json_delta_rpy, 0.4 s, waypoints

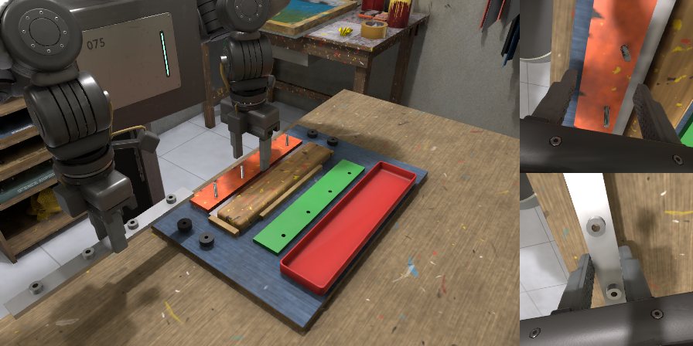R 447 -225 91, 0 0 -100, 99 15 0, 27. L 389 95 53, 0 0 -100, 99 14 0, 60. Camera 904 -339 507, -60 54 -59, 67 74 -2

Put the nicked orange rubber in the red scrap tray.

{"right": {"position": {"x": -0.4, "y": -0.1, "z": 0.5}, "grip": 0.00}, "left": {"position": {"x": -0.5, "y": -0.5, "z": -17.4}, "rotation": {"roll": 0.0, "pitch": -0.1, "yaw": 0.0}}}
